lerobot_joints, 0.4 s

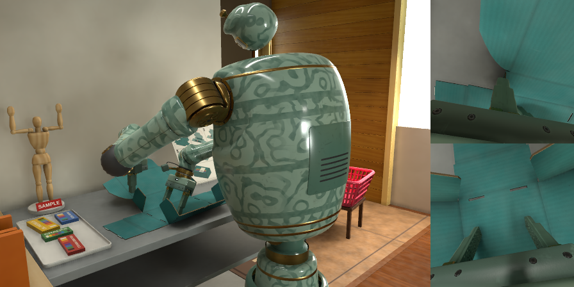R joints 72 6 -95 76 93 -59 -12, 450 114 738, -5 48 -88, 99 10 0, 80. L joints 61 28 -53 80 89 -116 83, 577 206 802, 9 0 -100, 11 -99 1, 0. Torso joints 272. Base. Camera -623 766 1209, 77 -62 -18, -63 -78 -2
{"right_j1.pos": 72.1, "right_j2.pos": 5.8, "right_j3.pos": -94.9, "right_j4.pos": 75.6, "right_j5.pos": 93.3, "right_j6.pos": -58.6, "right_j7.pos": -12.3, "right_grip.pos": 72, "left_j1.pos": 61.4, "left_j2.pos": 27.7, "left_j3.pos": -52.6, "left_j4.pos": 80.4, "left_j5.pos": 88.5, "left_j6.pos": -115.8, "left_j7.pos": 83.3, "left_grip.pos": 0, "t1.pos": 272.2, "forward.pos": 0.0, "left.pos": 0.0, "turn_left.pos": 0.0}

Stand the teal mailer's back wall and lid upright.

{"right_j1.pos": 71.6, "right_j2.pos": 5.3, "right_j3.pos": -95.2, "right_j4.pos": 74.5, "right_j5.pos": 93.0, "right_j6.pos": -58.4, "right_j7.pos": -12.7, "right_grip.pos": 73, "left_j1.pos": 56.7, "left_j2.pos": 35.3, "left_j3.pos": -54.1, "left_j4.pos": 100.4, "left_j5.pos": 88.0, "left_j6.pos": -117.5, "left_j7.pos": 95.3, "left_grip.pos": 0, "t1.pos": 271.7, "forward.pos": 0.0, "left.pos": 0.2, "turn_left.pos": 0.0}
